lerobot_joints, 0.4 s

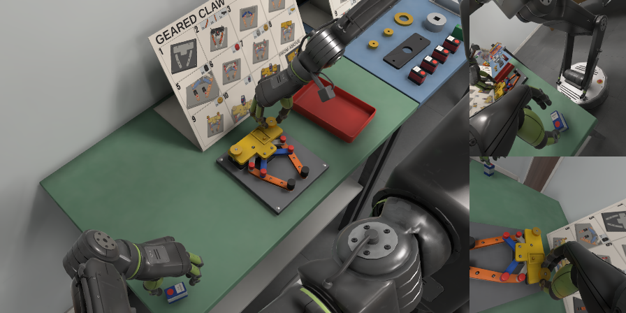R joints 101 34 -127 110 61 -25 42, 448 -56 66, -1 0 -100, 59 80 -1, 18, tips 13 29 124, 24 62 125, 6 63 125, -10 42 56, -22 42 51. L joints 65 83 -85 103 121 -75 -101, 307 362 62, -2 0 -100, 35 94 0, 50, tips 15 -14 124, 24 -79 125, 6 -79 125, -10 -40 66, -21 -39 60. Torso joints 380. Base. Camera 16 492 915, 40 -40 -82, -70 -71 0
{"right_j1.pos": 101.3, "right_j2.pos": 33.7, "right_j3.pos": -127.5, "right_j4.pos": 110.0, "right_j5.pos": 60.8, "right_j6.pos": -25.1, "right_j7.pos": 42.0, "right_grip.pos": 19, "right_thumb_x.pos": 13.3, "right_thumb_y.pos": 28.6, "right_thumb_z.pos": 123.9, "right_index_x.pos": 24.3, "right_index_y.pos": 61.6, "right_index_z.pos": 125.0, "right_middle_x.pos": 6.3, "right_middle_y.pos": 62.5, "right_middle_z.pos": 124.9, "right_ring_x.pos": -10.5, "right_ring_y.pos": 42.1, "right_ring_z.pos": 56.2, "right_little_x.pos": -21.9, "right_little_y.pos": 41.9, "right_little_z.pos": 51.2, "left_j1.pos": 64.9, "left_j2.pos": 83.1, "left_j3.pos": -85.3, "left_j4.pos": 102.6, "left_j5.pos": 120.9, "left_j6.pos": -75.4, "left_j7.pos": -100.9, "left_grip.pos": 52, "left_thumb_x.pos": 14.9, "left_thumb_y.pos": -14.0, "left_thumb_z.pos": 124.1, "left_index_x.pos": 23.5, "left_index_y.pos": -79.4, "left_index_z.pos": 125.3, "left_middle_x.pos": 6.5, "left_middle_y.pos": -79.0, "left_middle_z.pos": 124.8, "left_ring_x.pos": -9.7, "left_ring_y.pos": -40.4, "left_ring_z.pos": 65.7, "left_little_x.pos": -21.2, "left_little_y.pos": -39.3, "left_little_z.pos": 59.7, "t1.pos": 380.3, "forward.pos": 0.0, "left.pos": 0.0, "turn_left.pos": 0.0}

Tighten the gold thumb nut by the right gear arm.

{"right_j1.pos": 89.3, "right_j2.pos": 32.9, "right_j3.pos": -113.1, "right_j4.pos": 116.9, "right_j5.pos": 38.8, "right_j6.pos": -60.6, "right_j7.pos": 85.2, "right_grip.pos": 4, "right_thumb_x.pos": 18.1, "right_thumb_y.pos": 47.6, "right_thumb_z.pos": 118.5, "right_index_x.pos": 22.1, "right_index_y.pos": 51.2, "right_index_z.pos": 121.5, "right_middle_x.pos": 6.0, "right_middle_y.pos": 53.4, "right_middle_z.pos": 121.1, "right_ring_x.pos": -10.4, "right_ring_y.pos": 43.1, "right_ring_z.pos": 55.2, "right_little_x.pos": -21.3, "right_little_y.pos": 41.1, "right_little_z.pos": 51.6, "left_j1.pos": 64.9, "left_j2.pos": 83.1, "left_j3.pos": -85.3, "left_j4.pos": 102.5, "left_j5.pos": 121.0, "left_j6.pos": -75.5, "left_j7.pos": -101.0, "left_grip.pos": 52, "left_thumb_x.pos": 15.0, "left_thumb_y.pos": -13.9, "left_thumb_z.pos": 124.1, "left_index_x.pos": 23.5, "left_index_y.pos": -79.5, "left_index_z.pos": 125.3, "left_middle_x.pos": 6.5, "left_middle_y.pos": -79.0, "left_middle_z.pos": 124.8, "left_ring_x.pos": -9.8, "left_ring_y.pos": -40.5, "left_ring_z.pos": 65.6, "left_little_x.pos": -20.9, "left_little_y.pos": -39.3, "left_little_z.pos": 59.7, "t1.pos": 380.2, "forward.pos": -0.1, "left.pos": -0.2, "turn_left.pos": 0.0}
